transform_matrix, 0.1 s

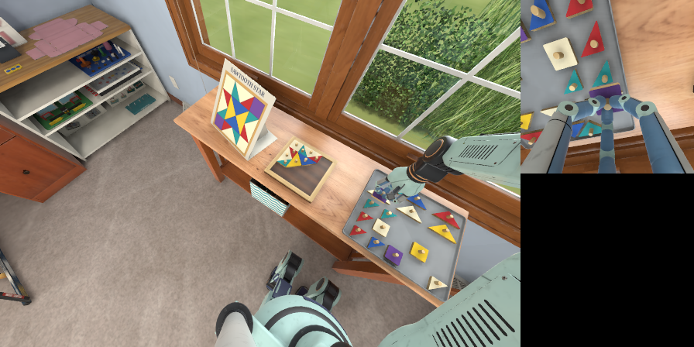R 480 15 86, -1 -1 -100, 72 70 -1, 7, tips 0 -11 146, 10 6 146, -10 6 146. Base. Camera 32 247 689, 35 27 -90, 60 -80 0
matrix: -0.698 0.716 -0.007 0.480 0.716 0.698 -0.013 0.015 -0.004 -0.014 -1.000 0.086; gripper: 0.007; thumb: 0.000 -0.011 0.146; index: 0.010 0.006 0.146; middle: -0.010 0.006 0.146
base: 0.000 0.000 0.000

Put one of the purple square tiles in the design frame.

matrix: -0.698 0.716 -0.006 0.488 0.716 0.698 -0.007 0.082 -0.001 -0.009 -1.000 0.086; gripper: 0.000; thumb: 0.000 -0.004 0.143; index: 0.001 0.001 0.141; middle: -0.001 0.001 0.141
